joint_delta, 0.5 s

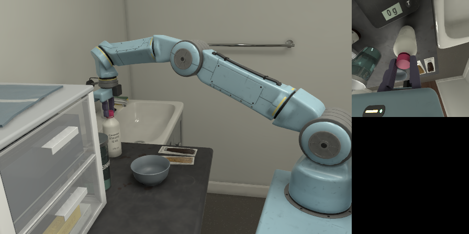R joints 10 63 7 37 -35 96 141, 756 -92 171, 0 1 -100, 9 -100 -1, 27. Torso joints 577. Base. Camera 106 754 541, 40 -85 -36, -91 -42 -2

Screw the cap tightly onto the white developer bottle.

R498496496507500494506511 B500500500
